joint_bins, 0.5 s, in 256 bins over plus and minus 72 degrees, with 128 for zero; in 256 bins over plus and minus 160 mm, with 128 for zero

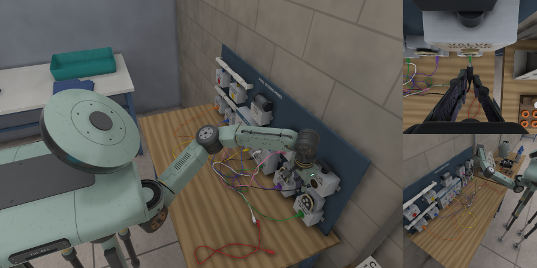R joints -31 113 78 77 -101 -99 -50, 814 -111 280, 21 0 -98, 0 -100 0, 13. Torso joints 619. Base. Camera 217 -579 1072, 27 72 -63, 94 -35 0

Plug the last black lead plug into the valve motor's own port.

133 128 132 116 129 129 135 0 128 128 128 128
